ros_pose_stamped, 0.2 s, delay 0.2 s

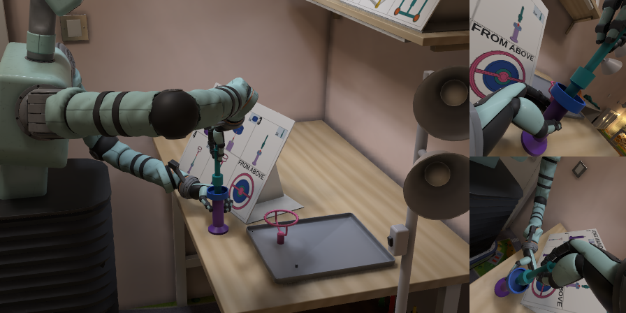R 457 -123 951, 0 -1 -100, -16 99 -1, 8, tips 13 29 104, 18 53 105, 3 48 105. L 457 -117 804, 0 -99 -17, -100 0 0, 23, tips 12 -21 104, 17 -56 105, 3 -56 105. Base. Camera 155 -1522 1555, 22 89 -39, 97 -24 0
right_pose: {position: {x: 0.4567, y: -0.1231, z: 0.9510}, orientation: {x: 0.078, y: -0.997, z: 0.004, w: 0.001}}
right_gripper: {position: 0.0085}
right_thumb: {thumb_x: 0.0127, thumb_y: 0.0292, thumb_z: 0.1045}
right_index: {index_x: 0.0177, index_y: 0.0527, index_z: 0.1055}
right_middle: {middle_x: 0.0031, middle_y: 0.0477, middle_z: 0.1052}
left_pose: {position: {x: 0.4569, y: -0.1174, z: 0.8044}, orientation: {x: 0.540, y: -0.542, z: 0.455, w: 0.456}}
left_gripper: {position: 0.0226}
left_thumb: {thumb_x: 0.0122, thumb_y: -0.0207, thumb_z: 0.1041}
left_index: {index_x: 0.0172, index_y: -0.0555, index_z: 0.1052}
left_middle: {middle_x: 0.0034, middle_y: -0.0562, middle_z: 0.1049}
base: {forward: 0.0000, left: 0.0000, turn_left: 0.000}

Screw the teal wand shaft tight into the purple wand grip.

right_pose: {position: {x: 0.4577, y: -0.1211, z: 0.9505}, orientation: {x: 0.280, y: -0.960, z: 0.001, w: 0.003}}
right_gripper: {position: 0.0000}
right_thumb: {thumb_x: 0.0140, thumb_y: 0.0404, thumb_z: 0.1008}
right_index: {index_x: 0.0177, index_y: 0.0447, index_z: 0.1034}
right_middle: {middle_x: 0.0040, middle_y: 0.0432, middle_z: 0.1035}
left_pose: {position: {x: 0.4575, y: -0.1164, z: 0.8005}, orientation: {x: 0.541, y: -0.543, z: 0.453, w: 0.455}}
left_gripper: {position: 0.0080}
left_thumb: {thumb_x: 0.0155, thumb_y: -0.0648, thumb_z: 0.0791}
left_index: {index_x: 0.0164, index_y: -0.0248, index_z: 0.0893}
left_middle: {middle_x: 0.0042, middle_y: -0.0382, middle_z: 0.0961}
base: {forward: -0.0001, left: -0.0001, turn_left: -0.001}
